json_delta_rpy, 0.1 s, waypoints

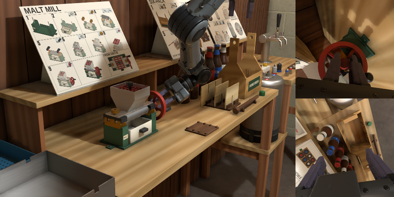R 397 -423 1175, 3 1 -100, -98 22 -2, 94. L 413 259 891, 47 73 -50, -72 -1 -69, 23. Base. Camera -348 1329 1332, 57 -76 -30, -80 -60 0

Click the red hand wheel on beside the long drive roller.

{"right": {"position": {"x": -0.2, "y": 3.4, "z": -1.5}, "rotation": {"roll": 0.2, "pitch": 0.0, "yaw": 0.0}}, "left": {"position": {"x": 0.4, "y": 7.9, "z": -0.3}, "rotation": {"roll": 1.5, "pitch": -0.2, "yaw": 0.9}, "grip": 0.00}, "base": {"forward": 0.3, "left": 0.8, "turn_left": 0.0}}
